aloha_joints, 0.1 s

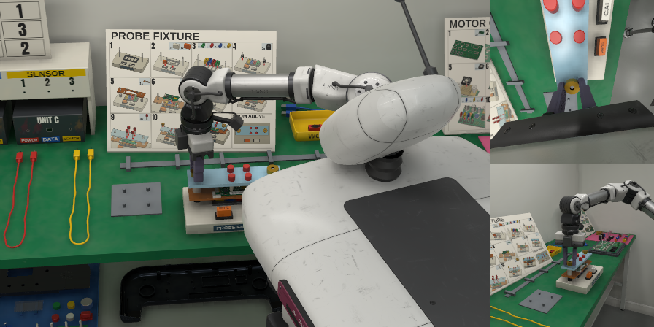R joints 41 124 -96 100 -57 79 150, 725 101 109, 1 1 -100, -100 10 -1, 25. Torso joints 500. Camera -642 568 1205, 74 -32 -60, -37 -93 3
[0.723, 2.162, -1.671, 1.749, -0.999, 1.378, 2.611, 0.22, 0.500]

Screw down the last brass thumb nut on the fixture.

[0.723, 2.161, -1.670, 1.749, -0.999, 1.378, 2.608, 0.34, 0.500]
